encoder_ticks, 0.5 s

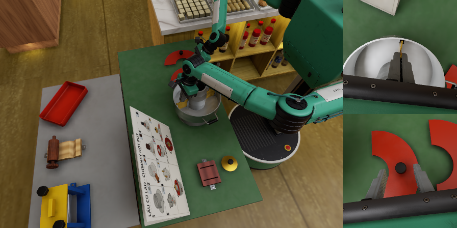R joints 88 68 -119 128 -158 59 91, 539 -327 64, 67 -4 -75, -6 -100 0, 50. L joints 95 5 -101 70 -93 78 72, 698 -48 173, 21 3 -98, 12 -99 0, 1. Torso joints 633. Base. Camera 901 445 970, -14 -47 -87, -95 32 -2
3047,2818,691,3505,248,2716,3089,50,3133,2108,902,2843,987,2940,2872,1,633,0,0,2048

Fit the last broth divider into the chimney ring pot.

3033,2807,692,3485,238,2705,3095,50,3126,2107,898,2840,983,2935,2871,24,632,0,0,2048
